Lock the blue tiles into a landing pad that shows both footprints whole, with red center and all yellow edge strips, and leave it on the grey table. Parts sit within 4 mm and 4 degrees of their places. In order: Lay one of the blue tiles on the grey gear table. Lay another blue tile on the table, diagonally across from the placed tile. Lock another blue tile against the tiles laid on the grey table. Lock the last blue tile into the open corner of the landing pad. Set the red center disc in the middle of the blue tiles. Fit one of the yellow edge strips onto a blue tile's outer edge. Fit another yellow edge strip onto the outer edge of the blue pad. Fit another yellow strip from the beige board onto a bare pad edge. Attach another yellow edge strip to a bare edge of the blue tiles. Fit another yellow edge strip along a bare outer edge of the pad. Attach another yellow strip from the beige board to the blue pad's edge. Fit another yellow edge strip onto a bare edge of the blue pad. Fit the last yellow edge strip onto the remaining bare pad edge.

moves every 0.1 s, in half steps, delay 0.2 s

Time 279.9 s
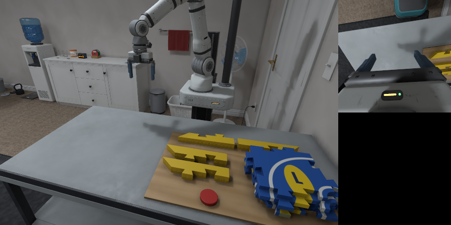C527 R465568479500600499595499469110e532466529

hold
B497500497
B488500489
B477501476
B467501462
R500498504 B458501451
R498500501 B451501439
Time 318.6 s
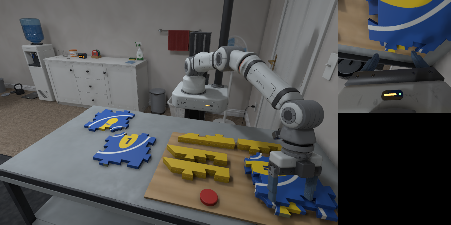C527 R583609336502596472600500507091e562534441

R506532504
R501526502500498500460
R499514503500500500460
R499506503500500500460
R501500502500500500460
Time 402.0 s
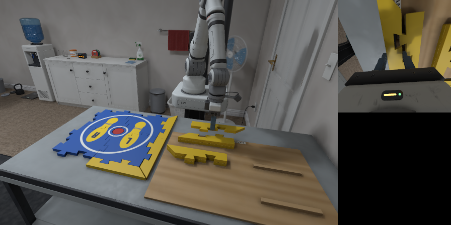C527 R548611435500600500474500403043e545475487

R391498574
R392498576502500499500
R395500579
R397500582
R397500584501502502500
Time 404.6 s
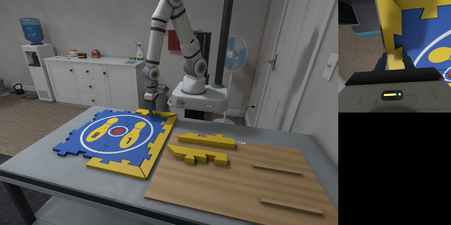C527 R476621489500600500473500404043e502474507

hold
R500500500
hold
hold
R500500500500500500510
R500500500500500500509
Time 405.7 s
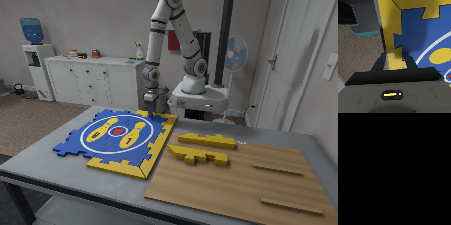C527 R476622489500600500473500404052e500475506

R503448497
R510440486500500500506
R519446467
R532462443
R545480416
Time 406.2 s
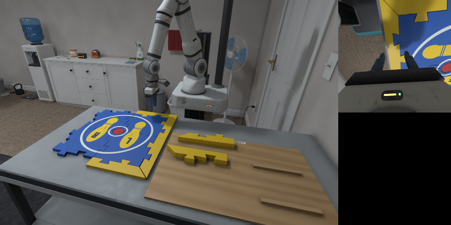C527 R478611487500600500473500404058e510470512

R556494399
R559500392
R560500389
R562500388499498498500
R564502388
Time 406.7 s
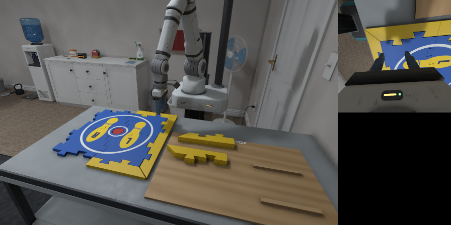C527 R491608463500600500473500404058e518469506

R564502386
R562500387
R562500388498500501500
R562500388
R562500387
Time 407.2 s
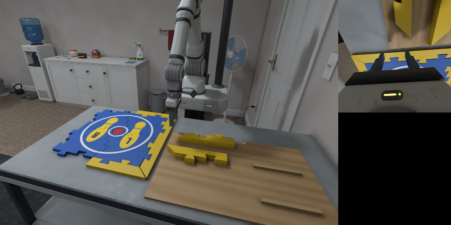C527 R507607434500600501474501404058e524474490

R562500387
R562502388
R559504396
R551506410
R538510430497498499500
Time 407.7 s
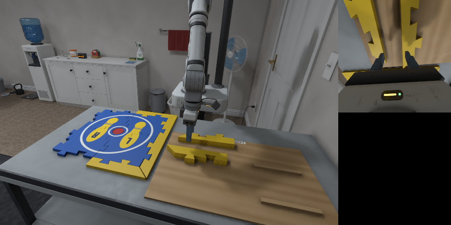C527 R524608406500600501474500404058e532483474

R522514457
R509514479
R504508494500500500500
hold
hold
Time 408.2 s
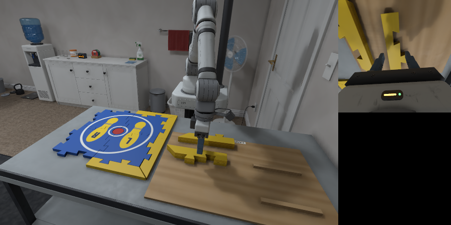C527 R531611393500600500474500403058e536491465

R498498501
hold
hold
hold
R501506502
R501514504
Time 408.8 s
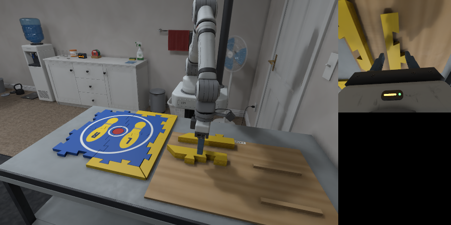C527 R531611393500600500474500403058e536492464

R502524506
R501530504
R501528502
R501522502500500500460
R500512500500500500460
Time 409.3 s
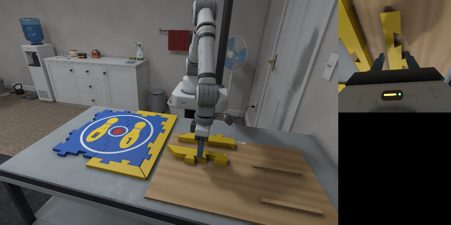C527 R531616394500600500474500403058e536493463

R501506502500500500460
R500502500500500500460
R500502500500500500490
R500502500500500500490
R500502500500500500490
hold
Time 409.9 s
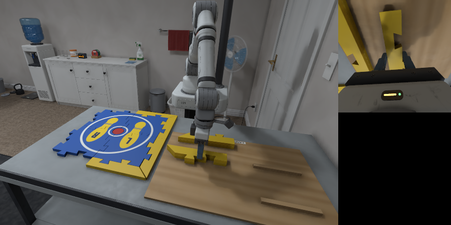C527 R532618394500600500474500403043e536495461

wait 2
R499490503
R497476503
R488462513
R475460529
R455474549
R436488569
R423496583
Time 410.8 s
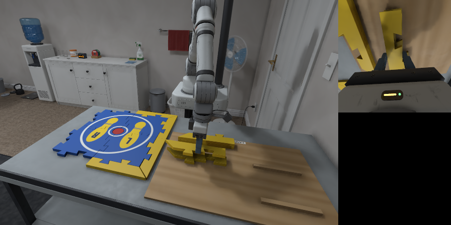C527 R529612396500600500475500403043e534490466

R415498592
R412500596
R413500597
R414500595
R412498596502502499500
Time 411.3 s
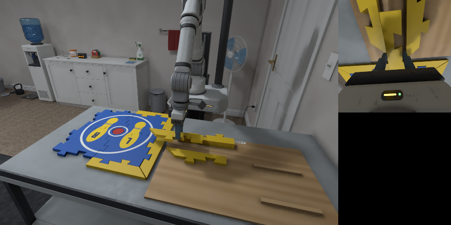C527 R509611417500600499474500403043e525482478

R412498596
R412500596
R412500596
R412500596
R412498596
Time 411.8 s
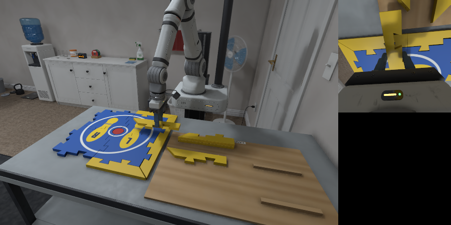C527 R486611442501600500474500404043e514477490

R412498594501502502500
R412500594
R412500594
R410498596
R410498596
